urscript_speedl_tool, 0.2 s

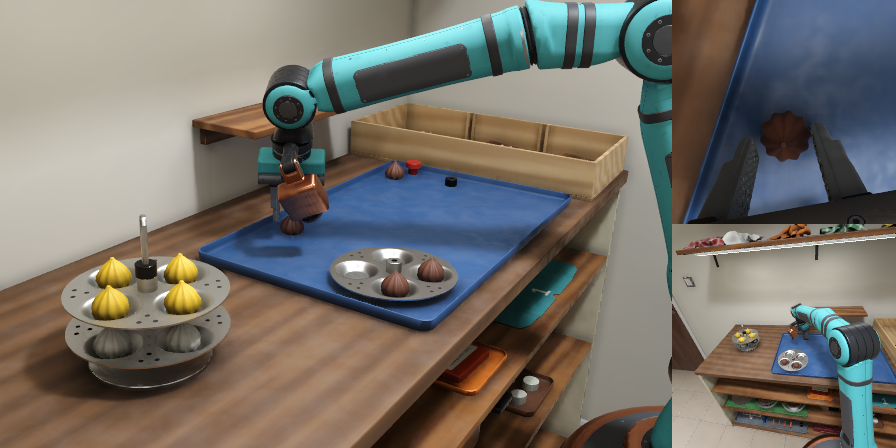R -63 451 1236, 0 97 25, 100 0 1, 43. Camera 492, 1 35 94, 100 -3 0

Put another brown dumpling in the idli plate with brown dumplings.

speedl(in_tool([-0.008, 0.004, 0.030, -0.01, 0.00, 0.00]), a=5)
rq_move(160)
